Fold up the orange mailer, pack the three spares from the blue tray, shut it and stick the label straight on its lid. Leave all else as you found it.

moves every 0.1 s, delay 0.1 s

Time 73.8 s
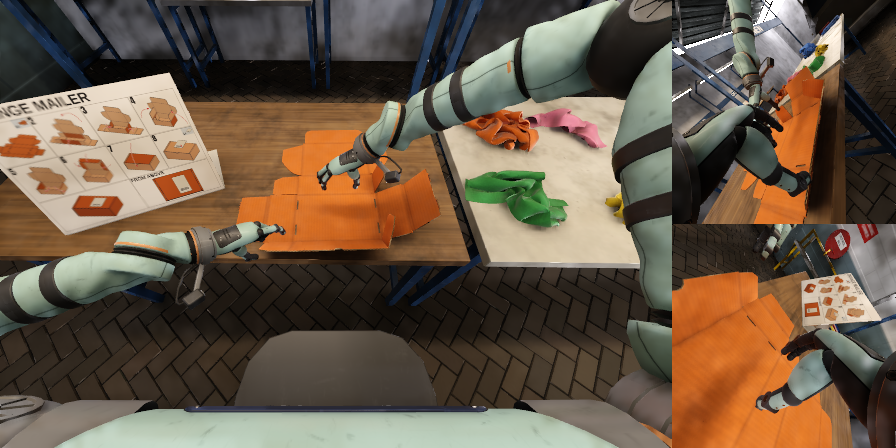C558 R501614343498599513400498498066t513500604i518578605m504579605e565523303 L463613300533591524427541446045t513500601i513421602m505463562e369575241 E500550

R498544499 L501529528503487497500
R501532499501500500500 L502514517
R501518499 L501502505501498500500
R501508498
R501508498 L501499499
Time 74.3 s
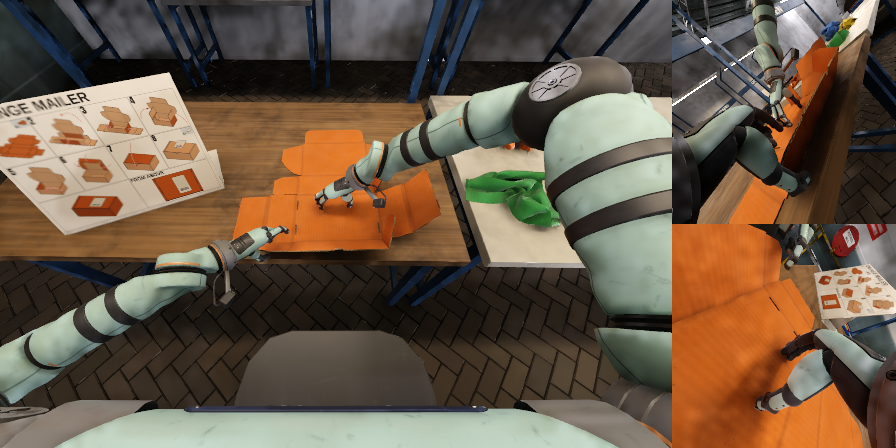C558 R499633343498599514400499497067t513499604i518578605m504579605e562538307 L463626309533588533438547437045t513500601i513421602m505463562e377594234 E500550

hold
R502508500
Ri502501500
Rt502502501
hold
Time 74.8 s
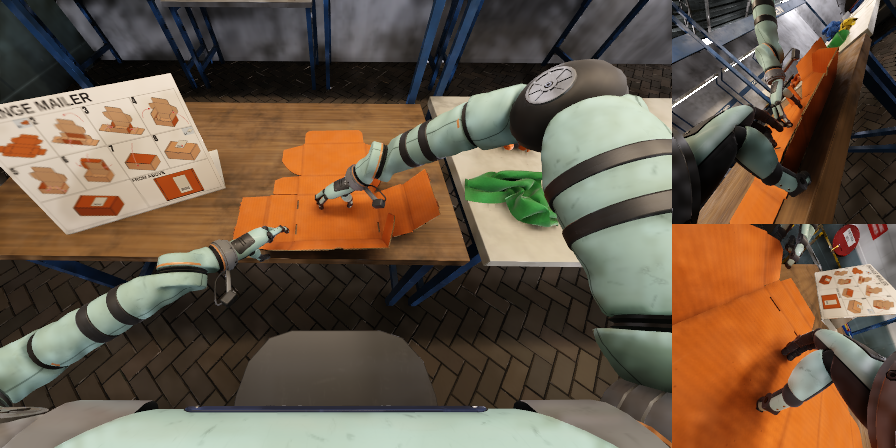C558 R499634344498599514400499497067t512499604i517578605m504579605e562539308 L463626309533588534439547437045t513500601i513421602m505463562e378594235 E500550

Rt503502501
L502499502
Ri502500500 L502498503
hold
Rt503502500
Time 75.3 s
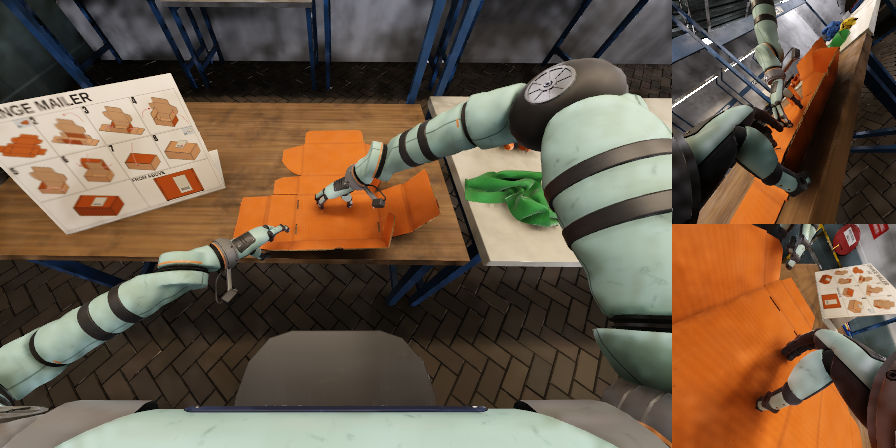C558 R499633344499599514400499498067t512499605i518578605m504579605e562539308 L463626310533588534439547437045t513500601i513421602m505463562e378595235 E500550

hold
Ri502500501
Rt503503500 L500495505
L500490512500501500500
L502485519500504500500
L504481524500507500500t498500500
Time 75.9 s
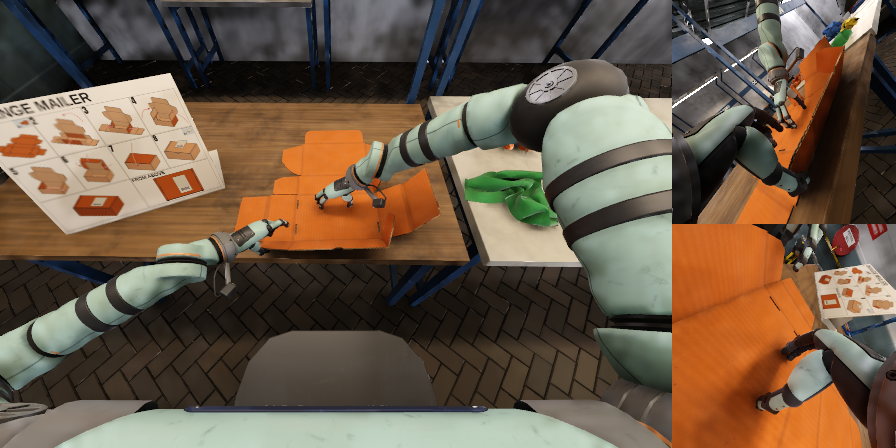C558 R499633344498599514400498497066t513500604i518579606m504579605e562539308 L463623314533588533438547438045t513500601i513421602m505463562e377593238 E500550

Ri501500500 L511480527500510500500
L521480528500512500500
Ri501500500 L530483523500512500500t498499500
Rt502503501 L537488515500513500500t499498500
L541495503500513500500
